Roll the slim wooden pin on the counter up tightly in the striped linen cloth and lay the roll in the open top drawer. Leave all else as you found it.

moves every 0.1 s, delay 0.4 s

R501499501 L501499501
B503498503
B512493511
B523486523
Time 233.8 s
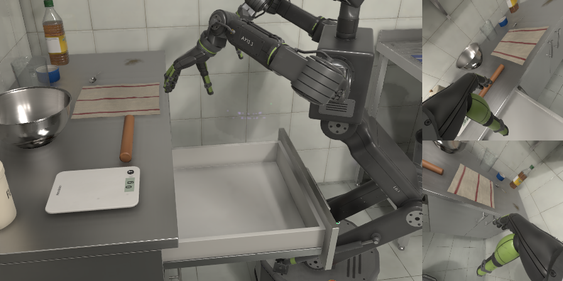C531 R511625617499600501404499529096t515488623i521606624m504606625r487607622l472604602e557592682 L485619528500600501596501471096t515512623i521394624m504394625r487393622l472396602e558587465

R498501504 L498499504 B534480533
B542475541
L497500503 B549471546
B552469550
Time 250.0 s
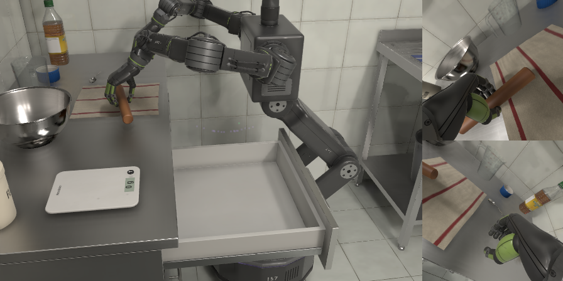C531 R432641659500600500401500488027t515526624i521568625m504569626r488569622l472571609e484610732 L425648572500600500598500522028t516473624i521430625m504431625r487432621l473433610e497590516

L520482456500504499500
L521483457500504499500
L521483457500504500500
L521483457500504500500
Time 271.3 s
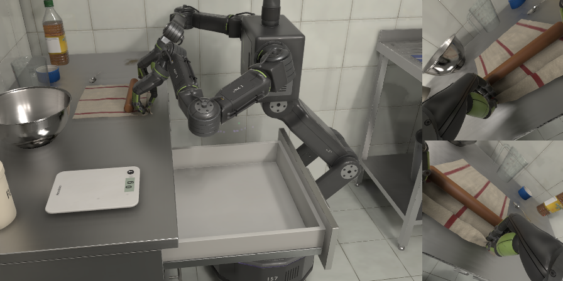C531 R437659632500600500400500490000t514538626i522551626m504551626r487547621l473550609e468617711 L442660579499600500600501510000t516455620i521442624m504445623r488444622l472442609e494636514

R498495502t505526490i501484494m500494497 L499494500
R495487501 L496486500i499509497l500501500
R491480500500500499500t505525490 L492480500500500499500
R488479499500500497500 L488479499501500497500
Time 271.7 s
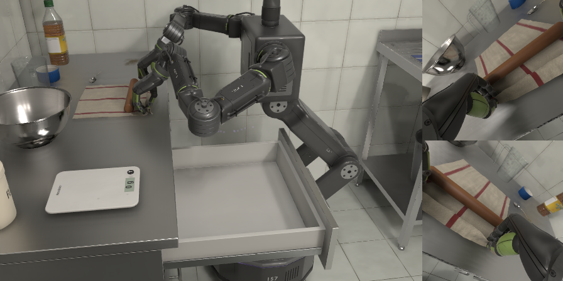C531 R437659632500600500400500490000t513539625i518552626m504550625r487547621l473549609e468617711 L442660579499600500600501510000t516455621i521442624m504445623r488445622l472443609e494636514

R483482499500500495500i503485494 L482482498501500494500
R478487498500500492500 L478488498500500492500
R474491498501499491500 L475492498500500491500
R474495498501499490500 L474495498501500490500t501491496
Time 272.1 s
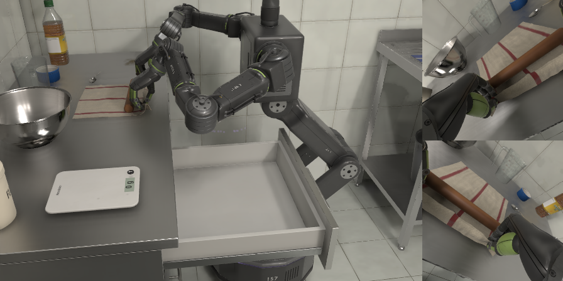C531 R435655632501600500400501490000t512539625i516552626m503550625r487547621l473549609e468614711 L440655579501600500600499510000t516455621i521442624m504445623r488446622l472444609e492633515

R475498498501500490500 L476498498501500490500
R476500498501500491500 L477500498501500491500
R478501498500500493500 L479501498500499492500m501502500
R480502499500500494500 L481502498500499494500
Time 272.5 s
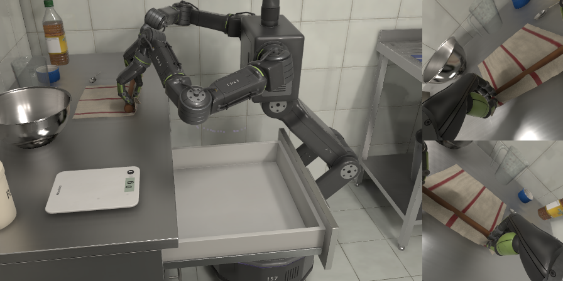C531 R426649631512599501401512490000t514540625i520553626m503550625r487547621l473549609e466611706 L430649578512599501599488509000t516455621i521442624m504445623r488446622l472445609e487628521

R482503499501500494500 L482503499501500494500r500501500
R483504499501501494500 L482503499501500494500t501490496
R483504498501501495500 L484503498500500495500
R485503499501500495500 L486503499500500495500
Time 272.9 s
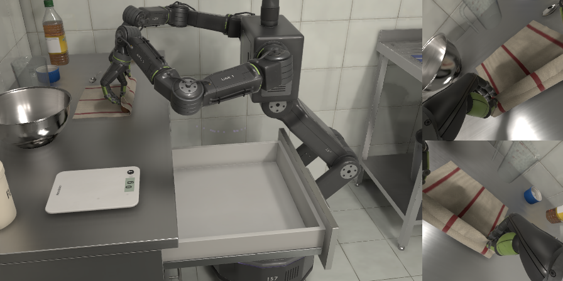C531 R415649630527596502404527490000t514540625i520553626m503550625r487547621l473549609e463611697 L420649577527596503596473510000t516455621i521442624m504445624r488446622l472445609e482625529

R488502499500500496500 L488502499500500496500
R490502499500500497500 L490501499500500497500i500509497m500503499
R492501500500500498500 L493502499500500498500
R494501500500500498500 L495501500500500498500
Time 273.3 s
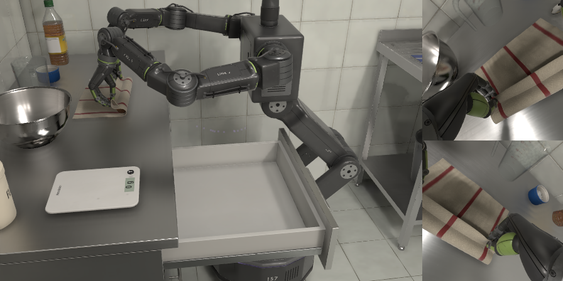C531 R407651629536593503407536491000t514540625i520553626m503550625r487547621l473549609e461611688 L412651576536593504593464509000t516455621i521442624m504445624r488447622l472445609e478622537

R497500499 L497500500l500501500
Li499509497
R501499500
hold
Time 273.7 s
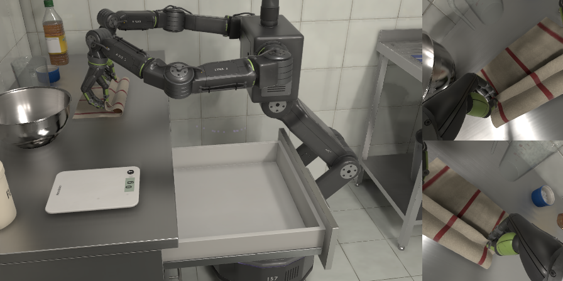C531 R402652629542591504410542491000t514540625i520553626m503550625r487547621l473549609e460611680 L407652576542591504590458509000t516455621i521442625m504446624r488447622l472445609e475619544

L501499500t501489496r500501500
hold
R501498500t502517494i501491497m501501500r499506502l498505502 L500498500t500494498i500505498m500499500r500497501l499496501
R499497500501500501500t501491501i502514502m500522503r498525504l495520503 L499497500t499513502i500492501m500486501r499487501l497486503
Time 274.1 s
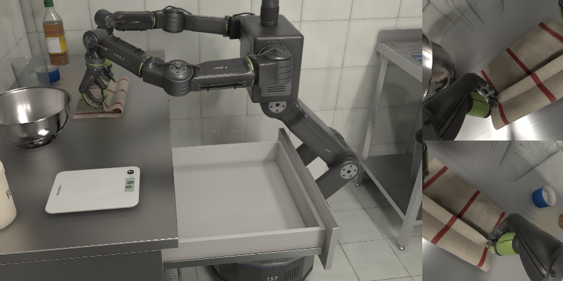C531 R401652629543590504410543491000t514540625i520553626m503550625r487547621l473549609e460611678 L406652576542590504590457509000t516455621i521442625m504446624r488447622l472445609e475619546

R497495500t500463501i501536502m500540502r499543502l497540499 L497495500t499531503i500477501m500473501r500476501l499473501
R495493500t500454500i499539500m500541500r501542498l502538496 L495493500t499536503i500476501m500477501r500475499l500477500
R497487500500501503500l503527494 L497490500500500502500i500482500m500484500r501483499l501484498
R502480500499500507500i499515496m500513497r502512497l502513495 L501486500500500505500i500492499m500492499r500489499l502491498
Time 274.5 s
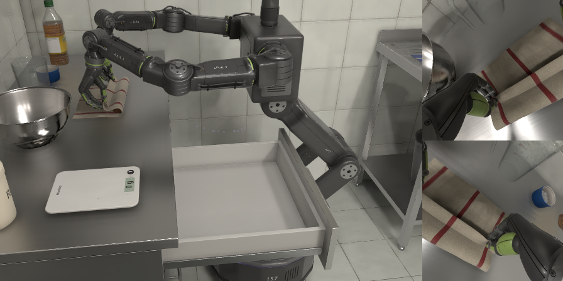C531 R400652628542590504410543491000t515541625i521553626m504552625r487551623l471552611e460611678 L405652576543590504590457509000t516455622i521441625m504444625r488446622l472443610e475618546

R509477497499500511500i500508498l501506497 L506480498499500508500
R517479492498501514500 L510475495499500510500m500498500e507497475
R524486485498501516500m500501500r500501500 L514476487499500511500e511499467
R529496478497501517500 L519481478499500511500e514502461
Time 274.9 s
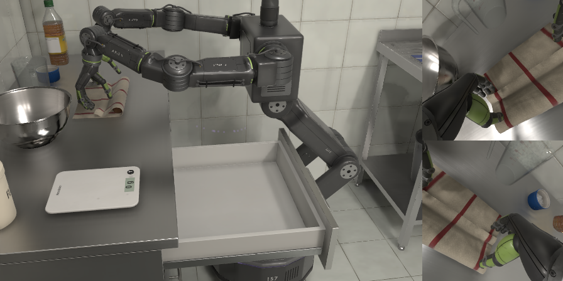C531 R398648628539592504409539491081t515498625i521592627m504595626r487596622l471595607e460609676 L403649576541591504591459509057t515490625i521417626m504418626r488419622l471416610e474616549

R533503474497501516500 L522485473500500510500
R534504474497500516500 L522487471500500509500
R535505474497500516500 L522489470499500509500
R534505474497501516500 L522489471499500509500
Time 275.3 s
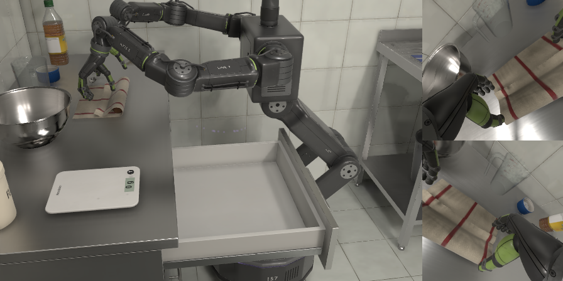C531 R405641624517598501402517491089t514495625i521599625m504599625r488599622l473596607e462606687 L407640572526597502596474510062t515492625i521415625m504415625r487415622l472413609e478615537

R533505475497501516500 L521489474500500508500
R531505477497501515500 L518490477500500507500
R525504482498501512500 L514493482499500505500
R518503487499500509500 L510495488499500503500
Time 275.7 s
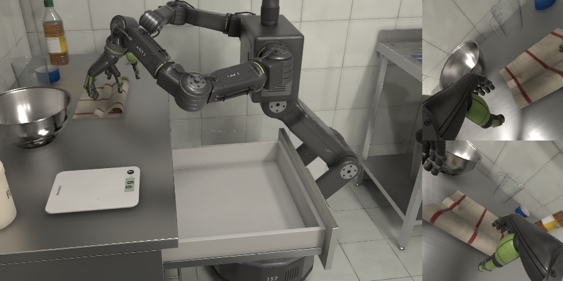C531 R421644610488599496401488492089t515495625i521599625m504599625r488599622l473596607e462606691 L418634557509600501599491510062t515492625i521415625m504415625r487415622l472413609e490619516

R510501493499500505500 L506496494500500502500
hold
hold
R501499502500500500500 L501499502
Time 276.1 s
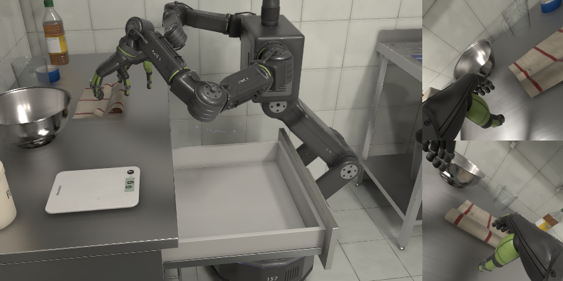C531 R430646602471595493405470494089t515495625i521599625m504599625r488599622l473596607e461607685 L424632549501600500599499510062t515492625i521415625m504415625r487415622l472413609e497620509

hold
hold
hold
hold
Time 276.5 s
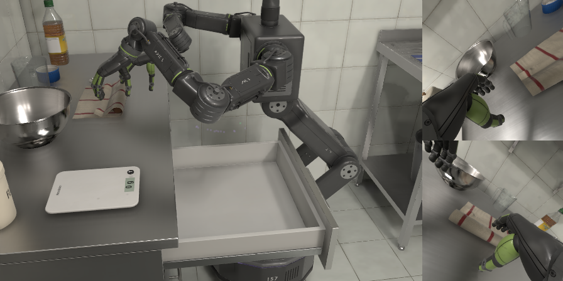C531 R432646601468594492406468494089t515495625i521599625m504599625r488599622l473596606e461607683 L424631548500600500599500510062t515492625i521415625m504415625r487415622l472413609e499621507

Rt501500500
Rt521511501i501508497m500504500r500501500 L501498502
Rt549539493i503525489m500517499r499510498l499504498
Rt557566476i504535480m501532494r497527491l495510494
Rt533582458i504531479m501539485r496535484l490523484
Rt493574456i503518485m501531483r496531481l490522483
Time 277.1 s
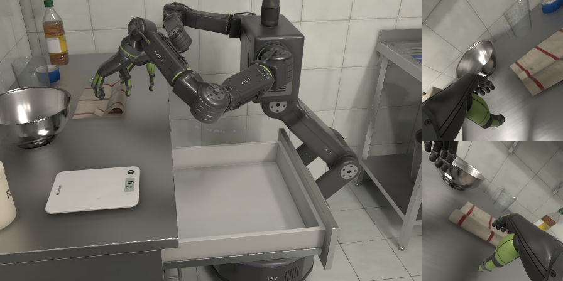C531 R432646601468594492406467494089t516495625i521599625m504599625r488599622l472596606e461607683 L424631548500600500599500510062t515492625i521415625m504415625r487415622l472413609e499621507

Ri502508492r498514490l492517484
Rt483519489i501505494m500509492r499509491
Rt491505498m500507493
R501501501t496502500m500505495l499503496
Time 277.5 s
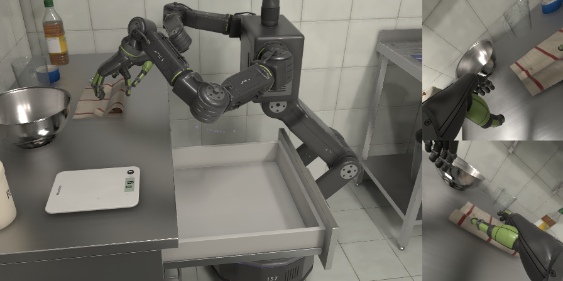C531 R432646601468594492406467494050t579572594i525636605m504637616r484631610l466611598e461607683 L424631548500600500599500510062t515492625i521415625m504415625r487415622l472413609e499620507

R501507501t498501499i500501499
R501515501
R502524501 L501499501
R502530501
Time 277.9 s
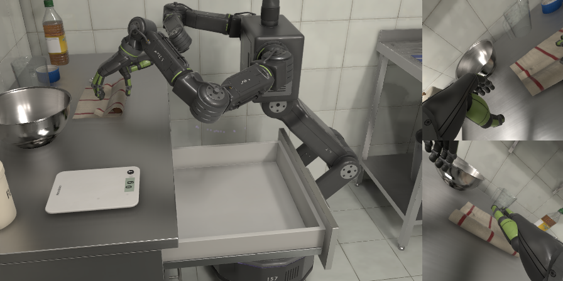C531 R432646601468594492406467494029t556603575i527643597m505652603r483644598l461620589e461607683 L424631548500600500599500510062t515492625i521415625m504415625r487415622l472413609e499620507

R502531502
R501528502
R501521501e499517500
R501513501
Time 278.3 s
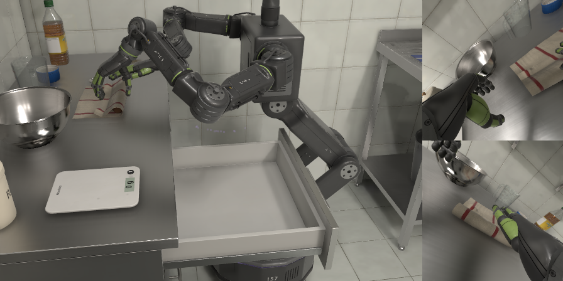C531 R432655601468594492406467494030t556604574i527643596m505653602r483644598l461621588e460610683 L424631548500600500599500510062t515492625i521415625m504415625r487415622l472413609e499620507

R501505501
Rl499502497
Rl499502497
hold
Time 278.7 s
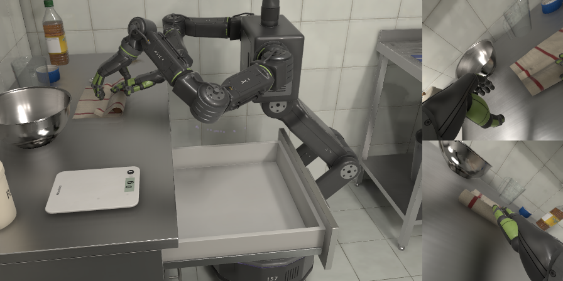C531 R432666601468594492406467494030t556604574i527643596m505653602r483644598l461621587e460618682 L424631548500600500599500510062t515492625i521415625m504415625r487415622l472413609e499621507

hold
Rl499501497
Rl499501497
Rl499501496
Rl498502495
